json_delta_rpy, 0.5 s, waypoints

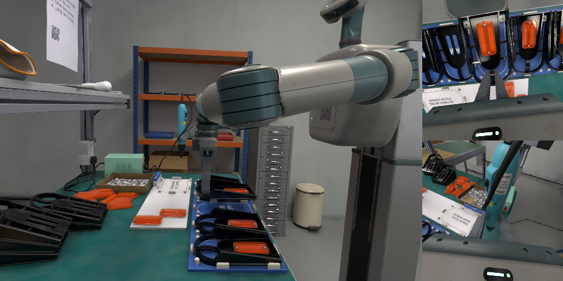R 621 -307 179, 77 28 -58, 34 -94 -1, 36. L 515 95 71, 1 0 -100, -4 100 0, 13. Base. Camera 531 885 328, -4 -99 -13, -100 3 4

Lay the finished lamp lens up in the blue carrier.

{"right": {"position": {"x": -0.3, "y": 0.3, "z": 1.0}, "rotation": {"roll": 0.0, "pitch": 0.4, "yaw": 0.1}, "grip": 0.20}, "left": {"position": {"x": -2.3, "y": 2.8, "z": -19.7}, "rotation": {"roll": 0.1, "pitch": 0.2, "yaw": -1.0}, "grip": 0.00}, "base": {"forward": -0.1, "left": 0.1, "turn_left": 0.0}}
